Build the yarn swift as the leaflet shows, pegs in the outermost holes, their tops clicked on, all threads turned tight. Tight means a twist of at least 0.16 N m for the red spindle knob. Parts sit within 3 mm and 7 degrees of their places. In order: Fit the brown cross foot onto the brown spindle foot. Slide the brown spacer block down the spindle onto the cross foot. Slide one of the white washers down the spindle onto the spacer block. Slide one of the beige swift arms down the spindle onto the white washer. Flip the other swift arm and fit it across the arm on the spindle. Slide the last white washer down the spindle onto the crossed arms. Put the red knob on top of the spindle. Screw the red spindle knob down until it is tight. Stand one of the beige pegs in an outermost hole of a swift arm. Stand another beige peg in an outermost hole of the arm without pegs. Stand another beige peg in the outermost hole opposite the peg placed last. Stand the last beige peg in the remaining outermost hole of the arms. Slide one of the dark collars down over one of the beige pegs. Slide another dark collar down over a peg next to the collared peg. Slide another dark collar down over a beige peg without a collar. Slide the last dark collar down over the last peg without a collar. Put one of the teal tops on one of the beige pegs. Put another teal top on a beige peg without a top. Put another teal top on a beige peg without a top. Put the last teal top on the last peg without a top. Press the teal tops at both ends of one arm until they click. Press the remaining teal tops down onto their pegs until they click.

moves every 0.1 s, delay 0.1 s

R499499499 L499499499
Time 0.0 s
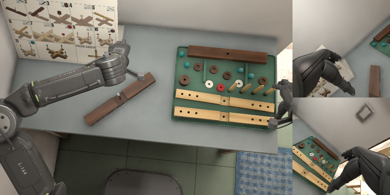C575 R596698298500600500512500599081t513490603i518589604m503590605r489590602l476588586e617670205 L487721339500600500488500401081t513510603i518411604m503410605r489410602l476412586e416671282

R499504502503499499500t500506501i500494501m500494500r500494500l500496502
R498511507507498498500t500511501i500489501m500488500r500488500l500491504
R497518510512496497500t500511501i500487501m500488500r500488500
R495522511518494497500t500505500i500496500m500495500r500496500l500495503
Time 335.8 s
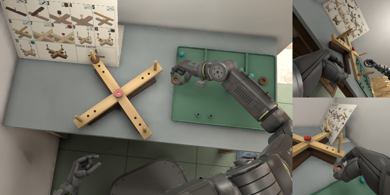C575 R530756334458585468440500580015t513520604i512558605m506538553r492535548l482535543e604701271 L461756261591499540536459416008t512475605i513446606m506463562r492467555l482467550e432708161

R432475471499490501500
R432475471500490501500
R432475471500489501500
R432476471501489500500
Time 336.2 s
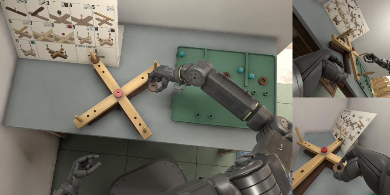C575 R509749325461584463431501573016t513520604i513558605m506538553r491536547l482535543e597705275 L461756261591499540536459416008t512475605i513446606m506463562r492467555l482467550e432708161

R432475471502489499500
R432475471503490498500
R432475471503490498500t501515496i502485495
R432476471503490498500t501517496i502483495
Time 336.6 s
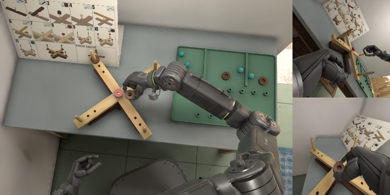C575 R488741316466585459423500564016t513520604i513558605m506538553r491536547l482535543e584710280 L461756261591499540536459416008t512475605i513446606m506463562r492467555l482467550e432708161

R432476471503489498500
R432476471503489499500t501514496i503486496
R432478470503489499500t501516496i503484496
R434484471502490499500t501517495i503483495
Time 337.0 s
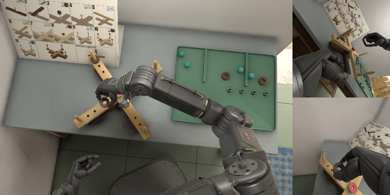C575 R467735308473587458417501555016t513519605i512558605m506538553r491536547l482535543e566712285 L461756261591499540536459416008t512475605i513446606m506463562r492467555l482467550e432708161

R443498474502491500500e449492510
R455513479501493500500e463493507
R472522487e479496503
R487524494
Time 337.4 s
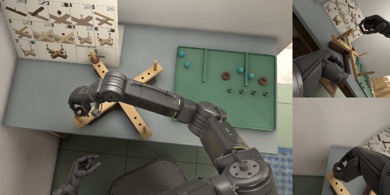C575 R448732300478588458411501546016t513520604i514558605m506538553r491536547l482535543e549710288 L461756261591499540536459416008t512475605i513446606m506463562r492467555l482467550e432708161

R496517498
R500510499
R501504499t501511498i500488497
Rt501506499i500493498
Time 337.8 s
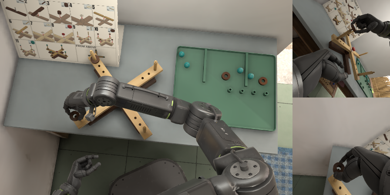C575 R444739298479588457411500545016t513520604i514558605m506538553r491536547l482535543e546710288 L461756261591499540536459416008t512475605i513446606m506463562r492467555l482467550e432708161

hold
hold
Rl500500501
hold
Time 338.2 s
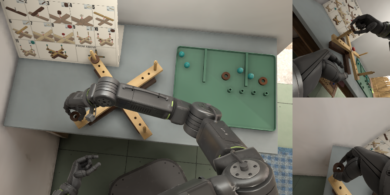C575 R444739298479588457411500545017t513519605i513558605m506538553r491536547l481535543e546710288 L461756261591499540536459416008t512475605i513446606m506463562r492467555l482467550e432708161

R502499500
R503499500
hold
hold
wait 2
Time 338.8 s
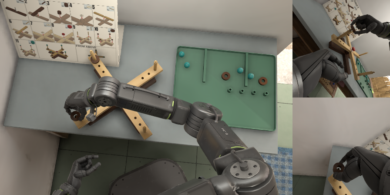C575 R444739298479588457411500545017t513519605i513558605m506538553r491536547l481535543e547710288 L461756261591499540536459416008t512475605i513446606m506463562r492467555l482467550e432708161

R501504499501500500500
R501509499502500500500
R501517499
R501524499
R501533499
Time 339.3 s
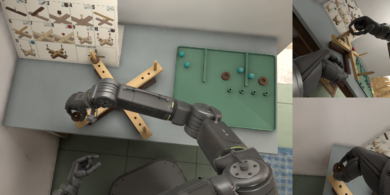C575 R444742298479589459411500545017t513519605i513558605m506538553r491536547l481535543e547711287 L461756261591499540536459416008t512475605i513446606m506463562r492467555l482467550e432708161

R501540500
R501540500t500509498
R501536501500501500500t500510498i501490498
R500527502500502500500t500512497i501488497
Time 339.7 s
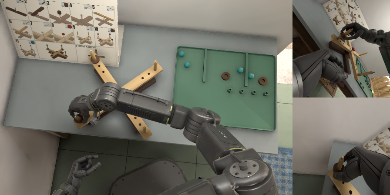C575 R444754298479589459411500545017t513519604i513558605m506538553r491536547l481535543e546713284 L461756261591499540536459416008t512475605i513446606m506463562r492467555l482467550e432708161

R499520502500503500500t501514497i502487497l500500499
Rt501516496i503485496
R500506501t501510498i502490498
Rt500507499i501493499
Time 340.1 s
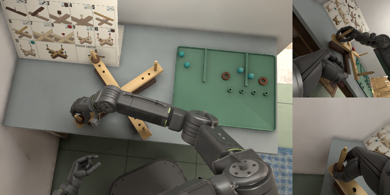C575 R444760299478588459412500547016t513519604i513558605m506538553r491536547l481535543e544714282 L461756261591499540536459416008t512475605i513446606m506463562r492467555l482467550e432708161

hold
Rl501500501
hold
Rt500506499i500494499
Rt500502500i500498500l500500499
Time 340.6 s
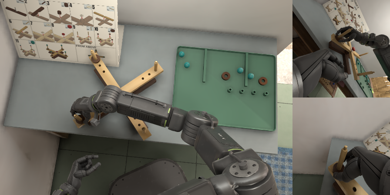C575 R444761299478589459412500547017t513519605i513559605m506538553r491536547l482535543e544714282 L461756261591499540536459416008t512475605i513446606m506463562r492467555l482467550e432708161

Rt500499500i500501500
Rt500499500
Rt500498500i500502500
Rt500498500i500502500
Rt500495500i500506500m500500501r500499501l500500501
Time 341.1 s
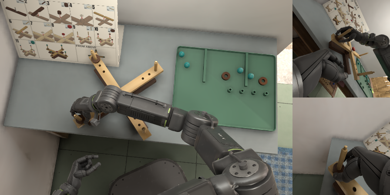C575 R444761299478589459412500547019t513517605i513560605m506538553r491536547l481535542e544714282 L461756261591499540536459416008t512475605i513446606m506463562r492467555l482467550e432708161

Rt500493500i500508500m500499505l501498504
Rm500500505r500499505l500499503
Rm500500505l501499505
Rm500500505r500500502l500500503
